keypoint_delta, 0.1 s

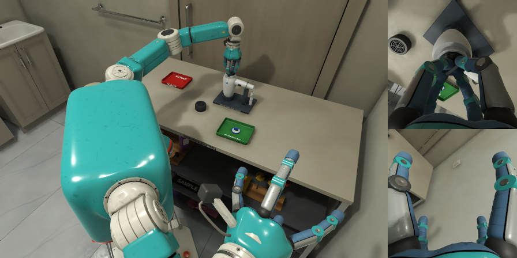R 134 327 204, 62 7 78, 78 -13 -61, 126, tips 0 -73 123, 72 0 123, 0 72 123, -72 0 123. L 176 617 1071, 0 100 0, 49 0 87, 19, tips 0 14 123, 7 0 124, 0 -18 123, -7 0 124. Base. Camera 796, -1 69 73, 100 1 0

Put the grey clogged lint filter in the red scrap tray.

R500500500 L499493499492500488508500516t500492496i487500492m500513494r514500491
